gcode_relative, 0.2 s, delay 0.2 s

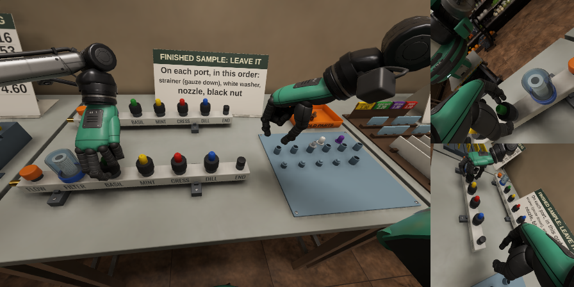R 368 -259 172, 0 0 -100, 82 57 0, 13, tips 15 27 124, 15 66 126, 7 43 74, -10 40 66, -22 39 59. L 463 116 89, 0 0 -100, 97 -23 0, 44, tips 15 -17 124, 23 -77 125, 7 -76 125, -10 -41 66, -21 -39 59. Base. Head -19 36. Camera 150 -28 408, 67 -26 -69, -32 -95 5

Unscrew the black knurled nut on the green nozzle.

T1 G91 G1 X0.0 Y0.0 Z0.0 A0.0 B0.0 C0.0 S13.3
T2 G91 G1 X0.2 Y-0.2 Z0.0 A0.0 B0.1 C1.5 S28.5
T2 M100 (thumb) -0.1 -10.0 0.0
T2 M100 (index) 1.0 9.9 0.0
T2 M100 (middle) 0.2 9.6 0.1
